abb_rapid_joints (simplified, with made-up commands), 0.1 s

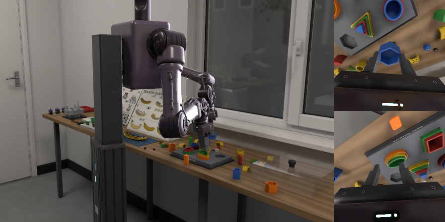R joints -8 18 -43 114 8 -89 44, 344 -59 87, 17 -2 -99, 12 99 0, 45. L joints 68 31 -93 92 -67 -25 125, 477 86 113, 16 -6 -99, 35 94 0, 47. Torso joints 826. Base. Camera -483 -1344 556, 43 88 -19, 90 -44 1
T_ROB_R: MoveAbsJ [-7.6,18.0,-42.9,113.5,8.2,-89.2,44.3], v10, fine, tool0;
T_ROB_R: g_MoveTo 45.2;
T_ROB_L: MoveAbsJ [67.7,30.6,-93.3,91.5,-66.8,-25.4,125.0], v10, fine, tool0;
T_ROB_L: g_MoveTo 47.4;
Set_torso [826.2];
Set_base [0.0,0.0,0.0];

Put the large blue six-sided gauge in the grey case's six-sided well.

T_ROB_R: MoveAbsJ [-12.0,18.9,-35.4,115.5,10.4,-88.6,43.8], v300, fine, tool0;
T_ROB_L: MoveAbsJ [67.6,24.2,-93.8,89.9,-68.4,-27.0,130.8], v300, fine, tool0;
T_ROB_L: g_MoveTo 37.4;
Set_base [0.0,0.2,0.0];
